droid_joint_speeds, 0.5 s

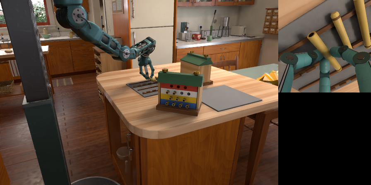R joints -25 48 55 28 -105 86, 562 241 958, 14 -18 -97, 56 -80 22, 10, tips 0 -11 150, 17 10 153, -8 5 149. Torso joints 745. Base. Camera -23 -971 1377, 36 86 -37, 92 -40 -3

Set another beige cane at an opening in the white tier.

[0.06, -0.76, 1.40, -0.21, -0.24, -0.46, 1.00, 0.000, 0.006, -0.003, -0.007, -0.005, -0.005, 0.009, -0.002, -0.005, 0.000, 0.000, 0.000, 0.000]
